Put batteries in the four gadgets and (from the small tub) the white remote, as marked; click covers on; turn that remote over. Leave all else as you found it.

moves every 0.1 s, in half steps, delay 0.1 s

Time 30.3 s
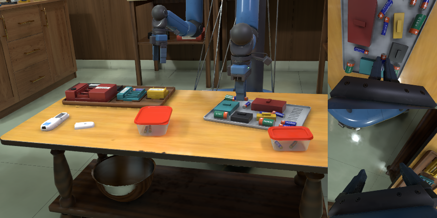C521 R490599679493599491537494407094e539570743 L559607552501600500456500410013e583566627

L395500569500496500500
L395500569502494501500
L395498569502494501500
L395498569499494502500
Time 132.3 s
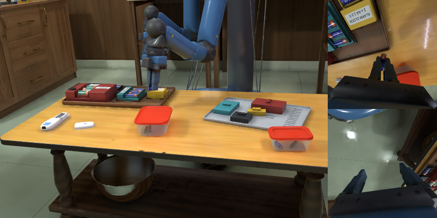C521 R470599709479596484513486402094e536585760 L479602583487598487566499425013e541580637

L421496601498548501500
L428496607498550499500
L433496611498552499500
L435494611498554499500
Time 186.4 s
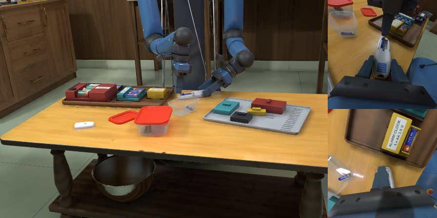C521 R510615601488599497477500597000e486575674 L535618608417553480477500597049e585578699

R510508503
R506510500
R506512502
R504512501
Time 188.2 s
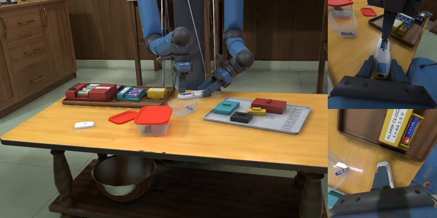C521 R516615604498600500477500597000e486575675 L535618608417553481477500597049e585578699

R506516502
R500516500
R500516500
hold
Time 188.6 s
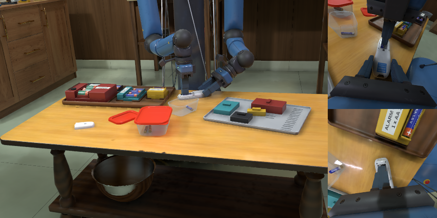C521 R517618604500600500477500597000e485575675 L535618608417553480477500597049e585578699

hold
R499498502
R499484502
R500474500
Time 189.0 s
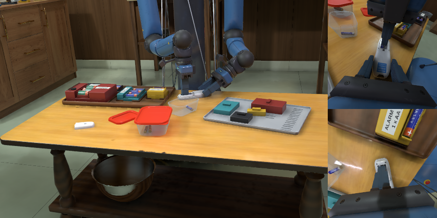C521 R517617604500600500477500597000e485576675 L535618608417553481477500597049e585578699

R500474500
R500488500
R500506500
R500516500
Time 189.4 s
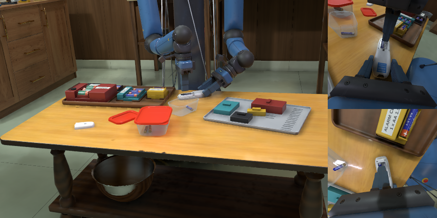C521 R517614604500600500477500597000e486575675 L535618608417553480477500597049e585578699

R500516500
R500514500
R500516500
R500516500
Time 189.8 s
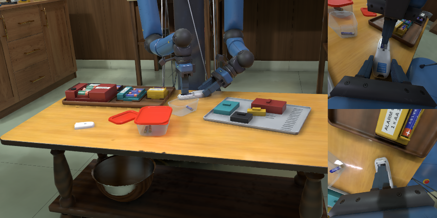C521 R517618604500600500477500597000e485576675 L535618608417553481477500597049e585578699

R500514500
R500514500
hold
hold
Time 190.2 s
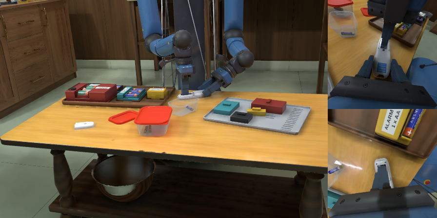C521 R517618604500600500477500597000e485575675 L535618608417553480477500597049e585578699

R500502500
R500488500
R500474500
R500470500
hold
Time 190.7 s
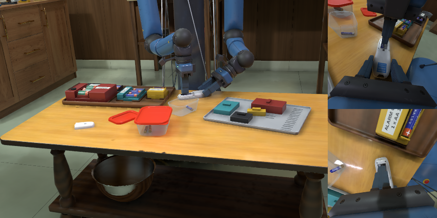C521 R517615604500600500477500597000e486575675 L535618608417553481477500597049e585578699

R500498500
R500506500
R500510500
R500516500
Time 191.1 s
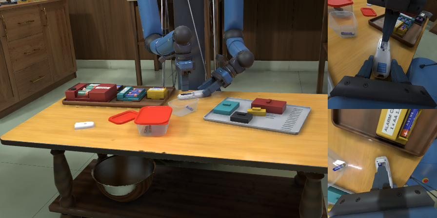C521 R517614604500600500477500597000e486575675 L535618608417553481477500597049e585578699

R500520500
R500522500
R500522500
R499514502
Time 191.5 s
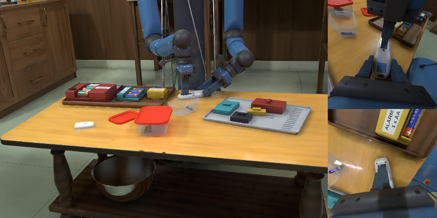C521 R517618604500600500477500597000e485575675 L535618608417553481477500597049e585578699

hold
hold
R499502502
R499488502
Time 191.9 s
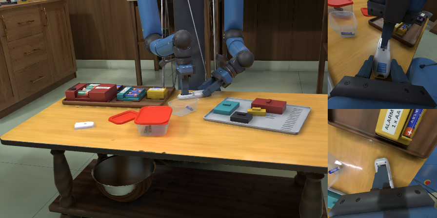C521 R517618604500600500477500597000e485576675 L535618608417553480477500597049e585578699

R500474500
R500470500
hold
R500498500
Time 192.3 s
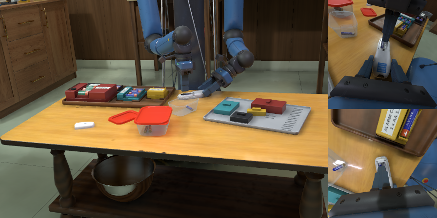C521 R517613604500600500477500597000e486575675 L535618608417553480477500597049e585578699

R500506500
R500510500
R500516500
R500520500
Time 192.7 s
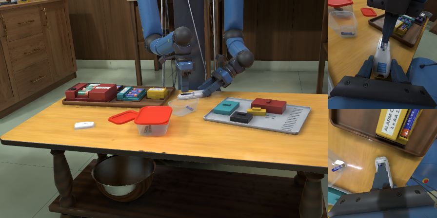C521 R517616604500600500477500597000e486575675 L535618608417553481477500597049e585578699

R500522500
R500522500
R500514500
hold
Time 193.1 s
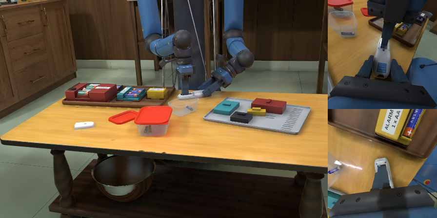C521 R517618604500600500477500597000e485575675 L535618608417553480477500597049e585578699

hold
R500502500
R500488500
R500474500
R500470500
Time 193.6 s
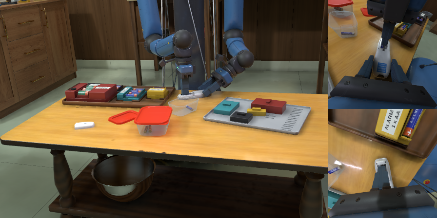C521 R517616604500600500477500597000e486575675 L535618608417553481477500597049e585578699

R500486500
R500504500
R500514500
R500514500
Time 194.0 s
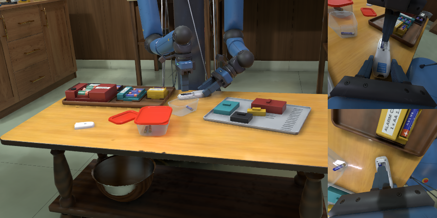C521 R517615604500600500477500597000e486575675 L535618608417553481477500597049e585578699

R500514500
R500516500
R500518500
R499516502
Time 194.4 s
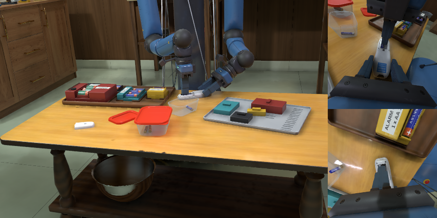C521 R517618604500600500477500597000e485575675 L535618608417553481477500597049e585578699

R500514500
hold
hold
R499502502
R499488502
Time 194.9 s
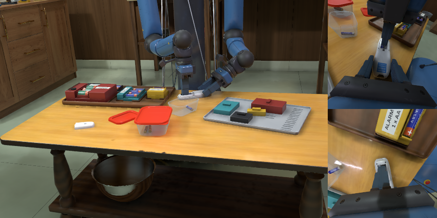C521 R517618604500600500477500597000e485576675 L535618608417553480477500597049e585578699

R500474500
R500470500
R500486500
R500506500
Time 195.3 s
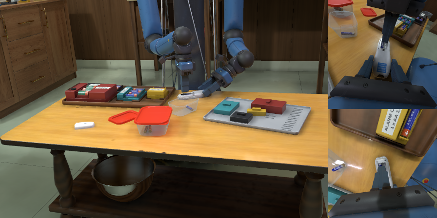C521 R517613604500600500477500597000e486575675 L535618608417553480477500597049e585578699

R500516500
R500516500
R500514500
R500516500
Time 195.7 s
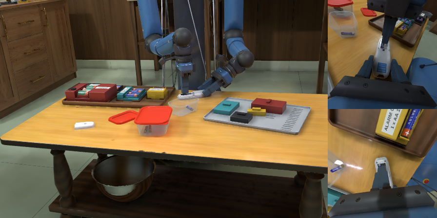C521 R517616604500600500477500597000e485575675 L535618608417553481477500597049e585578699

R500516500
R500514500
hold
hold
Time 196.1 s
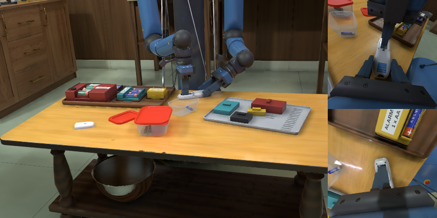C521 R517618604500600500477500597000e485575675 L535618608417553480477500597049e585578699

R500502500
R500488500
R500474500
R500470500
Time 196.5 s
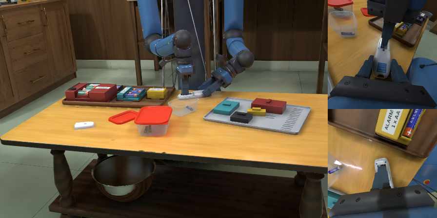C521 R517616604500600500477500597000e486575675 L535618608417553481477500597049e585578699

R500486500
R500506500
R500516500
R500516500
